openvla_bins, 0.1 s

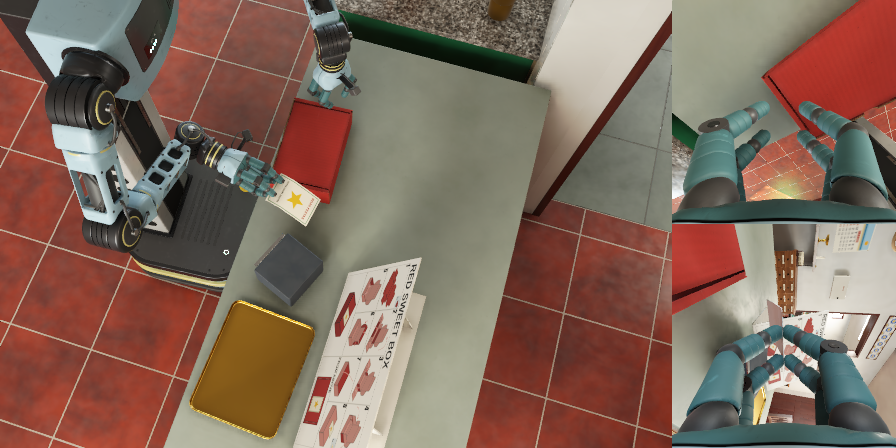R -141 -85 1664, 88 47 3, 17 -27 -95, 0, tips 19 -8 130, 19 5 131, -19 7 130, -19 -7 131. L -9 -316 1766, 0 35 94, -76 61 -23, 30, tips 19 23 131, 19 -23 131, -19 -24 131, -19 23 131. Base. Camera 1685, 0 -35 -94

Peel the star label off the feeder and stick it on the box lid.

132 114 134 128 125 120 0 128 128 128 128 128 128 128 128 128 128 128 128 128 128 128 128 128 128 67 128 128 128 128 128 128 128 128 128 128 128 128 128 128 128
